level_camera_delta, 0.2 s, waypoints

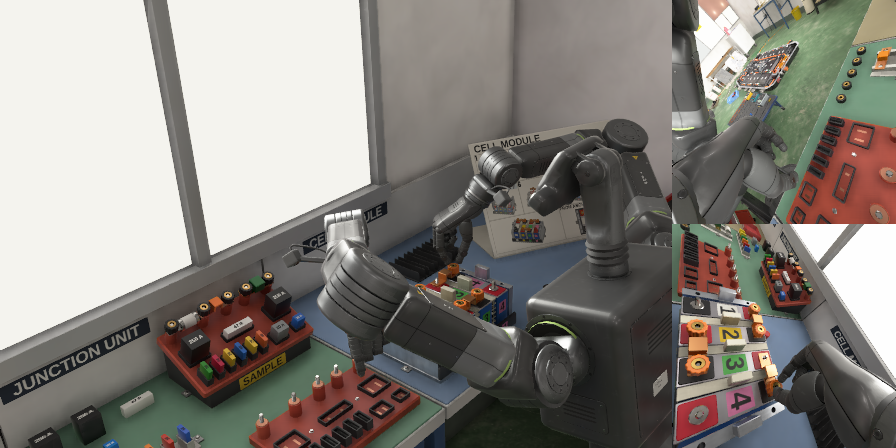R 197 732 1381, 1 100 0, -100 1 -3, 1, tips 15 35 124, 16 58 125, 6 43 75, -10 40 66, -21 39 60. L -20 719 1012, 0 100 0, -17 0 99, 20, tips 15 -22 124, 15 -71 126, 7 -43 74, -10 -40 66, -22 -39 59. Base. Camera 1724, -3 41 91, 100 8 0

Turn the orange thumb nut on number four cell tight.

R500501501500450500501t500501500i500500500m500500500r500500500l500500500 L500500500500500500501t500500500i500500500m500500500r500500500l501500499 B500500500
